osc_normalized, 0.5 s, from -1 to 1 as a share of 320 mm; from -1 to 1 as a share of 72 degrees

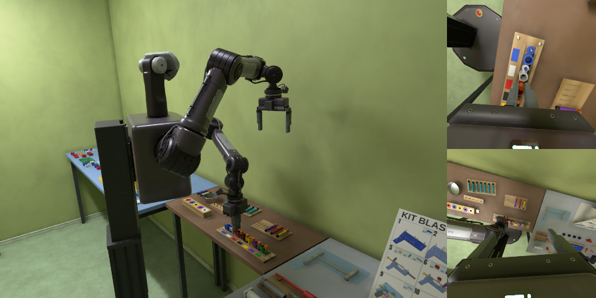R 503 0 487, 0 0 -100, 57 -82 0, 110. L 353 71 54, 0 -1 -100, 90 43 0, 12. Base. Camera -94 -1100 741, 32 91 -26, 94 -34 -5

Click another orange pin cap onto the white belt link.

[0.000, 0.000, 0.000, 0.000, 0.000, 0.000, -1.00, -0.002, -0.001, -0.018, 0.000, 0.000, 0.000, 1.00, 0.000, 0.000, 0.000]
